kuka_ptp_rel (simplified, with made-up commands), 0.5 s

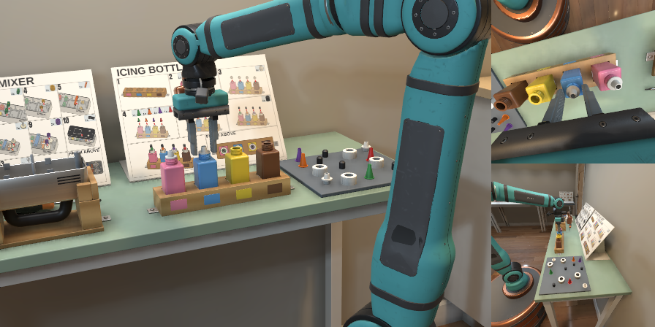R joints -5 -13 115 0 77 28, 519 41 127, 0 0 -100, 39 92 0, 33. Camera -494 848 506, 70 -64 -31, -68 -73 -4

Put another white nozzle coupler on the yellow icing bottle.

PTP_REL {A1 8.95, A2 -4.24, A3 0.41, A4 -0.02, A5 3.84, A6 -14.78}
